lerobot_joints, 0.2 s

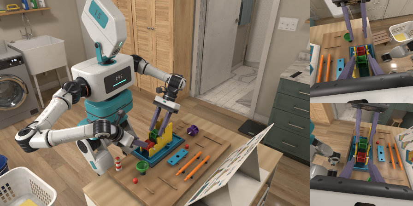R joints 62 70 -56 111 -63 68 -48, 432 -181 138, 9 70 -71, 99 -13 0, 48. L joints 70 16 -56 93 -93 87 -27, 445 -77 143, -7 -56 -82, -99 13 0, 48. Torso joints 323. Camera 987 -792 832, -52 69 -51, 81 59 -3
{"right_j1.pos": 61.6, "right_j2.pos": 70.0, "right_j3.pos": -55.6, "right_j4.pos": 111.0, "right_j5.pos": -63.5, "right_j6.pos": 68.5, "right_j7.pos": -48.2, "right_grip.pos": 38, "left_j1.pos": 70.0, "left_j2.pos": 15.6, "left_j3.pos": -56.3, "left_j4.pos": 92.6, "left_j5.pos": -93.1, "left_j6.pos": 86.9, "left_j7.pos": -27.2, "left_grip.pos": 38, "t1.pos": 323.3}

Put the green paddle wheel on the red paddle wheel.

{"right_j1.pos": 61.6, "right_j2.pos": 70.0, "right_j3.pos": -55.6, "right_j4.pos": 111.0, "right_j5.pos": -63.5, "right_j6.pos": 68.5, "right_j7.pos": -48.2, "right_grip.pos": 38, "left_j1.pos": 70.1, "left_j2.pos": 15.7, "left_j3.pos": -56.2, "left_j4.pos": 92.9, "left_j5.pos": -93.0, "left_j6.pos": 87.0, "left_j7.pos": -27.0, "left_grip.pos": 38, "t1.pos": 323.3}
